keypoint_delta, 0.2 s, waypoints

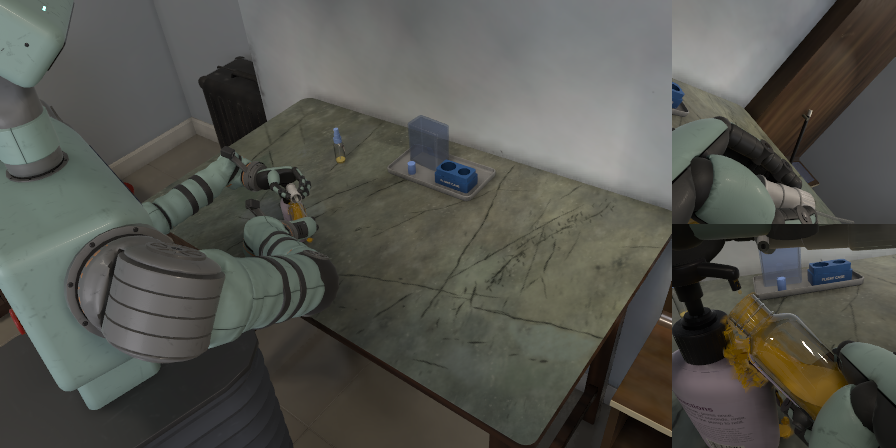R -202 840 1003, -30 67 68, 94 10 33, 0, tips -6 14 97, 17 29 65, 5 24 60. L -185 715 968, 35 1 -94, -94 0 -35, 14, tips 14 -26 104, 17 -51 104, 4 -53 106. Base. Camera 887, -9 64 76, 99 14 0

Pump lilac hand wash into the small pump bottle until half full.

R500500500496500499505501502t500500500i500502493m500503494 L500509500512496504487497495t500488497i500507498m500506498 B500500500
